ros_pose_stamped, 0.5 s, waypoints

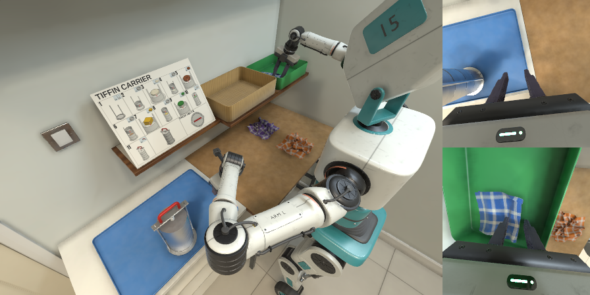R 649 -415 350, 29 0 -96, -96 -1 -29, 42. L 435 301 156, 34 -2 -94, -7 -100 0, 46. Base. Camera 30 641 900, 54 -49 -69, -70 -71 -5
right_pose: {position: {x: 0.6494, y: -0.4152, z: 0.3504}, orientation: {x: -0.702, y: 0.697, z: -0.104, w: 0.104}}
right_gripper: {position: 0.0423}
left_pose: {position: {x: 0.4347, y: 0.3014, z: 0.1559}, orientation: {x: 0.984, y: -0.032, z: 0.175, w: 0.007}}
left_gripper: {position: 0.0455}
base: {forward: 0.0000, left: 0.0000, turn_left: 0.000}

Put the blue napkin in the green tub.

right_pose: {position: {x: 0.6506, y: -0.4145, z: 0.3438}, orientation: {x: -0.701, y: 0.698, z: -0.104, w: 0.104}}
right_gripper: {position: 0.0362}
left_pose: {position: {x: 0.4346, y: 0.3015, z: 0.1559}, orientation: {x: 0.984, y: -0.032, z: 0.175, w: 0.007}}
